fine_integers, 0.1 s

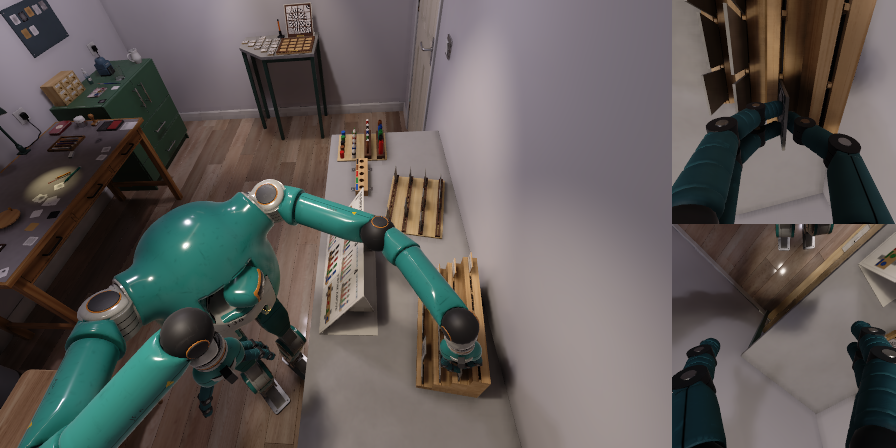R 352 -119 366, 0 0 -100, 0 100 0, 126, tips 0 -75 146, 12 74 147, -12 74 147. L 660 279 155, 16 11 -98, 82 53 20, 0, tips 0 6 145, 12 -8 146, -12 -8 146. Base. Camera 664 -84 1041, -49 43 -76, 73 68 -8
35179,-11945,36619,25,31388,24,12610,0,-7489,14558,1152,7364,14674,-1151,7364,14674,66036,27887,15534,14504,26727,2706,0,0,646,14509,1152,-757,14621,-1152,-772,14588,0,0,0

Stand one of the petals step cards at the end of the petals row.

35204,-11925,36618,25,31390,21,12610,0,-7487,14560,1151,7360,14675,-1152,7360,14675,66104,27954,15327,14493,26716,2747,0,0,746,14509,1151,-857,14621,-1152,-872,14588,5,-1,0
